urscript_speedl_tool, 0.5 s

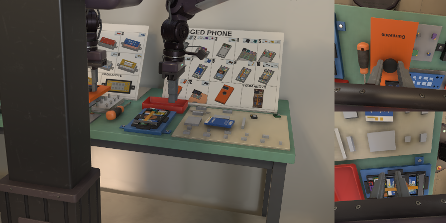R 27 347 1186, 0 100 0, -25 0 -97, 20. L -245 331 1231, 0 100 0, -97 0 24, 28. Base. Camera 1283, 1 31 95, 100 -2 0

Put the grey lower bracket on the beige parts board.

speedl(in_tool([-0.097, 0.146, 0.006, 0.00, 0.00, 0.00]), a=5) # right
rq_move(209) # right
speedl(in_tool([0.000, 0.001, 0.000, 0.00, 0.00, 0.00]), a=5) # left
rq_move(255) # left
set_base([0.000, 0.000, 0.000])
